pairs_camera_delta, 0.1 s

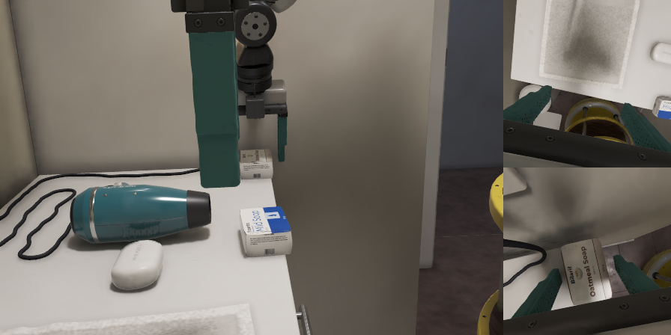R 9 -25 1024, 3 84 55, 100 -5 1, 83. L -22 -18 400, 4 95 29, -2 -29 96, 110. Camera 314, -4 -95 -29

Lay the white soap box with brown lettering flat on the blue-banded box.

R: position x=+1 y=+12 z=+6 rotation rx=+0.0 ry=+0.0 rz=-0.1 grip=-3 | L: position x=+0 y=+0 z=+0
